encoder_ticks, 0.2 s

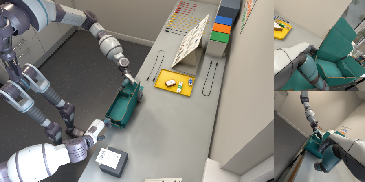R joints 61 56 -67 105 114 -40 -74, 596 -113 880, 16 36 -92, 0 93 36, 44, tips 21 26 153, 30 91 154, 6 90 154. L joints 25 55 -40 98 137 -18 -19, 595 198 811, 1 -91 -41, -100 -1 -1, 119, tips 21 12 151, 30 -139 146, 7 -138 151. Torso joints 521. Base. Camera 960 -498 1878, -24 57 -79, 93 37 -1
2745,2684,1289,3238,3343,1594,1205,44,21,26,153,30,91,154,6,90,154,2337,2679,1590,3166,3604,1843,1829,119,21,12,151,30,-139,146,7,-138,151,521,0,0,2048

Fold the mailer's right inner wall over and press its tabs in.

2723,2675,1299,3217,3367,1586,1171,44,21,26,153,30,91,154,6,90,155,2337,2677,1590,3163,3604,1840,1828,116,18,-4,154,30,-135,148,6,-125,153,521,0,0,2048
